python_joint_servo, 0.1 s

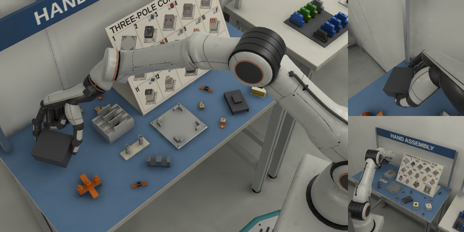R joints 0 47 76 54 42 -53, 826 185 70, -7 59 -81, 99 11 0, 60, tips 21 10 177, 21 121 178, 9 62 94, -13 58 84, -30 58 76. Torso joints 476. Base. Camera 198 679 1115, 28 -55 -79, -89 -45 0
arm.servo_j([-0.004, 0.814, 1.327, 0.948, 0.730, -0.920])
arm.gripper.move(0.060)
arm.move_thumb(0.021, 0.010, 0.177)
arm.move_index(0.021, 0.121, 0.178)
arm.move_middle(0.009, 0.062, 0.094)
arm.move_ring(-0.013, 0.058, 0.084)
arm.move_little(-0.030, 0.058, 0.076)
torso.move(0.476)
base.move(0.000, 0.000, 0.000)

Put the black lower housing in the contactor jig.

arm.servo_j([-0.055, 0.757, 1.306, 0.581, 0.629, -0.633])
arm.gripper.move(0.046)
arm.move_thumb(0.022, 0.029, 0.176)
arm.move_index(0.022, 0.102, 0.177)
arm.move_middle(0.009, 0.062, 0.091)
arm.move_ring(-0.015, 0.059, 0.081)
arm.move_little(-0.030, 0.058, 0.074)
